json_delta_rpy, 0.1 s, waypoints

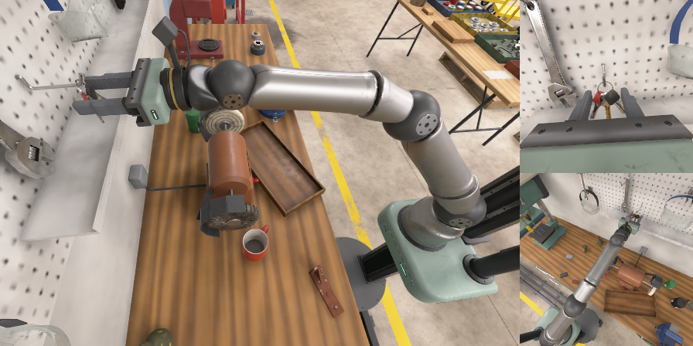R 879 -132 541, 100 -3 -6, -3 -100 0, 49. Camera 675 210 802, -13 -54 -83, -99 14 7

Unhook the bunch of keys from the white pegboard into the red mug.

{"arm": {"position": {"x": -9.9, "y": 1.4, "z": 10.0}, "rotation": {"roll": -0.2, "pitch": 4.5, "yaw": 0.0}, "grip": 0.36}}
